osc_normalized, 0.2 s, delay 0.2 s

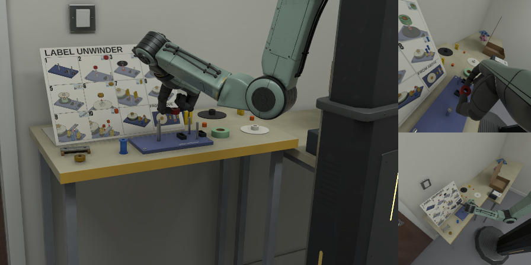R 532 33 947, 29 -3 -96, -6 -100 1, 13, tips 22 34 129, 24 77 131, 9 54 76, -14 52 67. Base. Camera -688 893 1372, 75 -59 -31, -61 -79 4

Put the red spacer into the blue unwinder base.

[0.032, 0.068, -0.022, -0.002, 0.014, 0.011, 1.00, 0.000, 0.000, 0.000, 0.000, 0.000, 0.000, 0.000, 0.000, 0.000, 0.000, 0.000, 0.000, 0.000, 0.000, 0.000]
